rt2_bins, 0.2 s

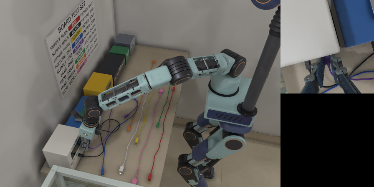R 601 428 62, 25 0 -97, 2 -100 0, 16. Base. Camera 166 1074 1074, 19 -70 -68, -96 -27 0

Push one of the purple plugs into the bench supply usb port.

0 124 128 128 128 128 128 205 128 128 128
